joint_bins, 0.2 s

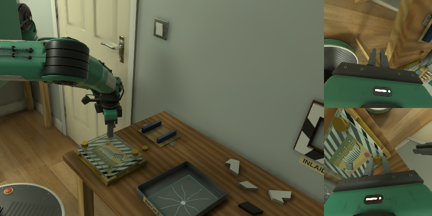R joints 98 3 -123 94 95 -56 70, 512 54 858, 1 1 -100, -29 96 0, 24. L joints 0 35 -21 119 -143 72 -98, 483 216 778, 38 -33 -86, 65 -56 51, 13. Torso joints 667. Base. Camera 713 -883 1529, 0 87 -49, 99 6 10

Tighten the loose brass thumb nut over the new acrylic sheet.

130 127 125 128 132 132 180 0 128 128 128 128 128 128 128 29 128 128 128 128
